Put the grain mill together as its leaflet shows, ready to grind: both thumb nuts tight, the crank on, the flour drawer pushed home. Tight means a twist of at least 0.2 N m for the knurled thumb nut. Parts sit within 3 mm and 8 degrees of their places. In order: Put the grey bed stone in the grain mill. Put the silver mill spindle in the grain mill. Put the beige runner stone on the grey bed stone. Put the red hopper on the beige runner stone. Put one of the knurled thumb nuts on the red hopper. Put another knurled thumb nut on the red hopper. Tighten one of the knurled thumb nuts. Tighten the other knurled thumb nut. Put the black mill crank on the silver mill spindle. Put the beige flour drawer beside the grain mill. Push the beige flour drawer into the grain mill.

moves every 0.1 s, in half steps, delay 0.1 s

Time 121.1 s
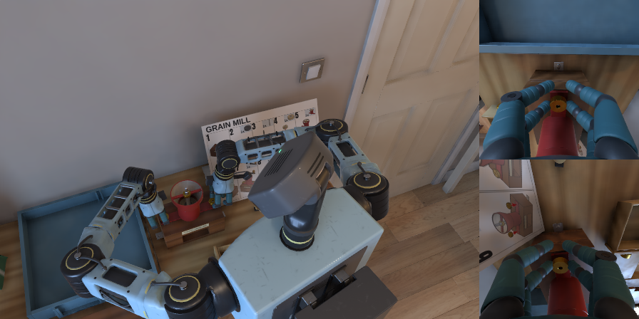C551 R484793448486599497517500402005t519488628i519509626m481520631r481484630e567726456 L437792431513599504469500595013t519516630i519487628m481481631r481517631e415724355

R499498487500566500500t500514492i500479485m500459474r500539473 L496498509501564502500t500482489i500525480r500459470
R492498495500534500500t500508496i500487492m500467482r500530482 L491498505500532500500t500488493i500517488m500537477r500467478
Rt500502500i500496498m500475489r500520490 Lt500494497i500508495m500529485r500475486
Rt500499501i500500501m500480492r500516493 Lt500498499i500504498m500524488r500479489
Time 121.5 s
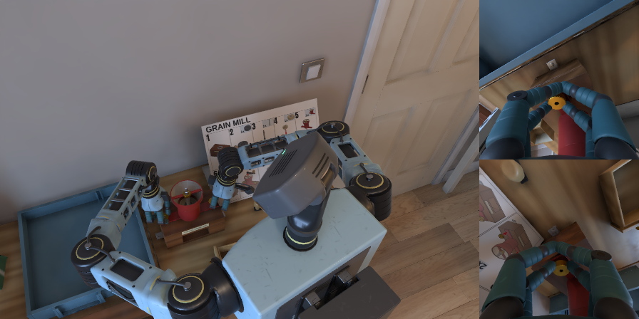C551 R485793446486599504475500403000t519492625i519502623m481519630r481487629e566727455 L438792433514599498512500599000t519508626i519498623m481483631r481512630e417724360

Rt500494502i500507503m500486495r500510496 Lt500503501i500496501m500517492r500487493
Rt500485504i500519506m500497499r500497500 Lt500515504i500482506m500503498r500501499
Rt500480504i500526506m500506500r500489501 Lt500522505i500472507m500493500r500512501
Ri500522505m500507500r500487501 Lt500518504i500476506m500492500r500513501
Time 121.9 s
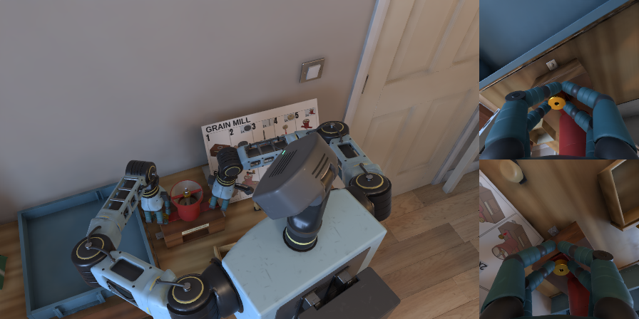C551 R485793446486599504474500404007t519485628i519508626m481520631r481486630e566727455 L438792433514599498513500599003t519513627i519493624m481481631r481514630e417724360

Rt500493501i500512502r500489501 Lt500509502i500486503m500493500r500512501
Ri500504501m500503500r500495500 Lt500501500i500495501r500506500
Rt500501500m500501500 Li500499501m500499501r500502501
Ri500499500 Lt500498500i500501501
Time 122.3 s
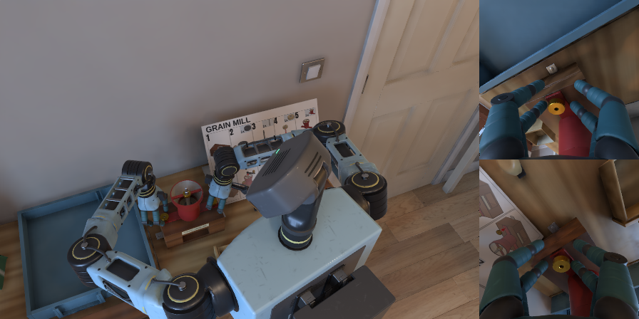C551 R483793447487599504474500404041t519471631i519528630m481527631r481474631e566727455 L436793434514599498513500599042t519530631i519471630m481473631r481526631e417724360

Rt500502500i500499500m500499500 Lm500501500r500499500
L501500497i500502500
Ri500499500 Lt500499500
Lt500499500
